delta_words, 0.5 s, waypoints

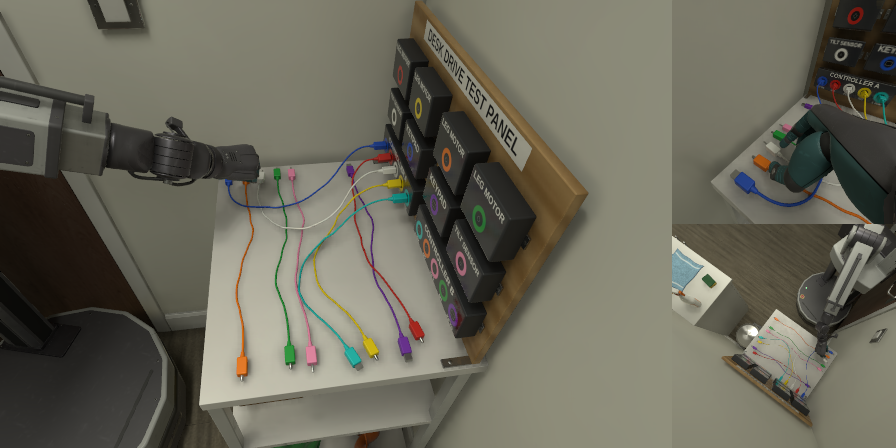R -201 579 723, -11 85 52, 93 -10 36, 10, tips 16 27 122, 15 68 123, 6 36 87, -8 31 78, -19 32 70. Base. Camera 644, 2 72 69, 100 -2 0

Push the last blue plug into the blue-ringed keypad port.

R left 40 down 27 near 6 tipaway 7 cw 10 tipleft 11 close 1t501501499i500500500m500499499r500500499l500500500 B500500500
